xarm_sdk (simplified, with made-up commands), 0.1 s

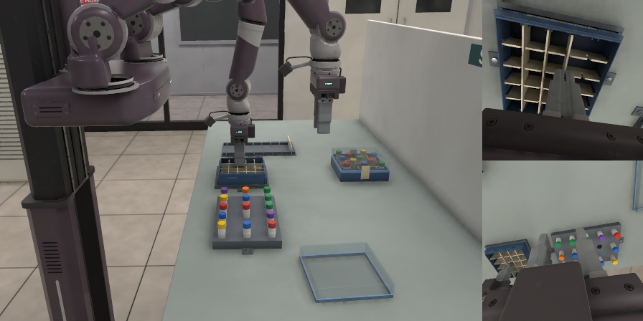R 525 -89 228, 0 0 -100, 0 -100 0, 36. L 331 148 50, -1 0 -100, 0 100 0, 1. Base. Camera 330 -1056 510, 0 94 -35, 100 -1 -1
right.set_servo_cartesian([525.1, -89.5, 227.5, -180.0, 0.0, 0.0])
right.set_gripper_position(322)
left.set_servo_cartesian([330.5, 148.4, 50.0, -179.9, -0.4, 179.8])
left.set_gripper_position(7)
base.move(0.0, 0.0, 0.0)

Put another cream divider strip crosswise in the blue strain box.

right.set_servo_cartesian([524.9, -89.4, 227.6, -180.0, 0.0, 0.0])
left.set_servo_cartesian([330.3, 148.7, 50.2, -179.9, -0.3, 179.8])
left.set_gripper_position(0)
